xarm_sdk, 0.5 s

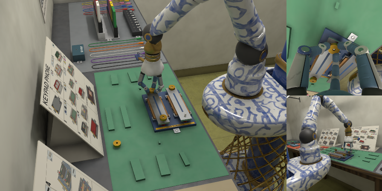R 408 -101 52, -1 0 -100, -100 4 1, 20, tips 0 -19 146, 16 8 146, -12 12 145. Base. Camera 662 822 768, -18 -77 -62, -97 23 -1
arm.set_servo_cartesian([408.1, -100.7, 52.1, 179.6, -0.2, -92.2])
arm.set_gripper_position(117)
arm.move_thumb(0.0, -19.0, 145.7)
arm.move_index(16.0, 7.5, 145.6)
arm.move_middle(-11.7, 12.0, 144.8)
base.move(0.0, 0.0, 0.0)

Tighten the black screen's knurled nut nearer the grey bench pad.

arm.set_servo_cartesian([408.2, -102.0, 53.4, 179.5, -0.4, -102.1])
arm.set_gripper_position(95)
arm.move_thumb(1.0, 7.7, 129.6)
arm.move_index(-19.1, -4.4, 121.5)
arm.move_middle(8.6, -19.6, 121.8)
base.move(0.0, 0.1, 0.0)
